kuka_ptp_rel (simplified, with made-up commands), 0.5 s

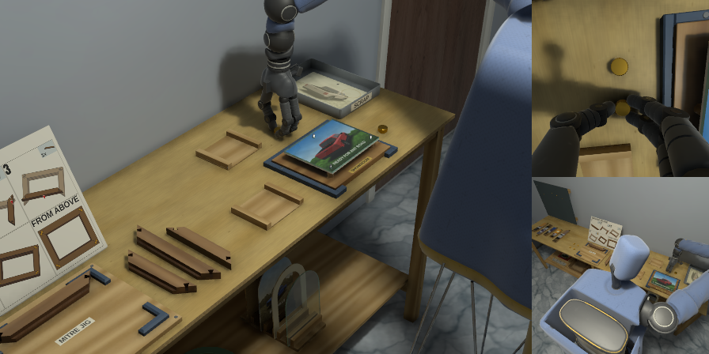R joints 103 30 -122 95 -63 8 -18, 807 -189 23, 0 0 -100, -99 14 0, 17, tips 0 -20 177, 15 20 179, -15 20 178. Torso joints 651. Base. Camera -494 1402 1253, 53 -63 -56, -76 -65 0

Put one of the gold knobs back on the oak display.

PTP_REL {A1 0.50, A2 0.18, A3 0.19, A4 0.29, A5 -0.41, A6 0.32, A7 0.06}
GRIP(0.0)
SET_thumb({thumb_x 0.0, thumb_y 14.8, thumb_z -5.9})
SET_index({index_x 0.0, index_y -10.3, index_z -3.9})
SET_middle({middle_x 0.0, middle_y -8.4, middle_z -4.2})
